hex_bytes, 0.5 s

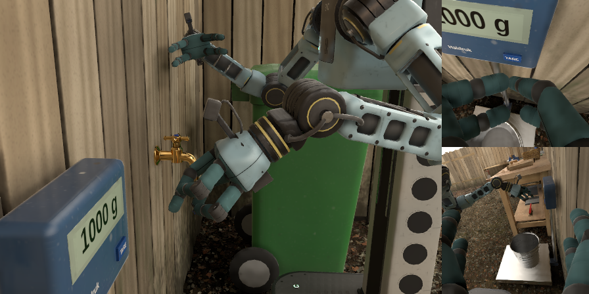R -59 46 1094, 12 7 -99, -97 23 -10, 112, tips 19 -66 131, 19 66 131, -19 66 131, -19 -66 131. L -56 224 517, -81 58 -10, -11 1 99, 0, tips 1 -1 132, 19 -13 106, -19 -13 105, -19 13 106. Camera 1018, 0 27 96, 100 0 0

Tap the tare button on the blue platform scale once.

8008007FF8008008000008008008008008008008008008008008008007827A3B30800800800FFF800800800800800800800800800800800800
